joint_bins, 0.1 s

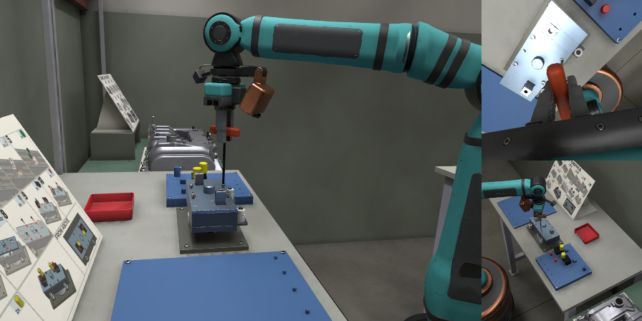R joints 13 -9 95 0 94 -170, 549 -110 1091, 0 0 -100, -38 -92 0, 17. Camera 450 753 1241, 7 -97 -23, -100 -8 3

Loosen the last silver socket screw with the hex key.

129 130 123 128 132 130 0
